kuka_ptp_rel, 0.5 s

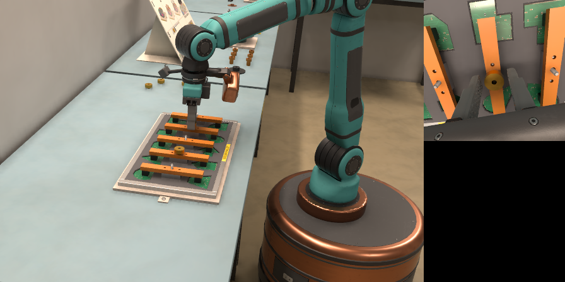R joints -37 5 100 0 75 -144, 571 388 58, 0 0 -100, 1 -100 0, 36. Camera 462 1683 647, 4 -90 -44, -100 -7 6

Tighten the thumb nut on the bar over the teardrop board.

PTP_REL {A1 -0.02, A2 0.02, A3 0.01, A4 0.04, A5 0.04, A6 -12.05}
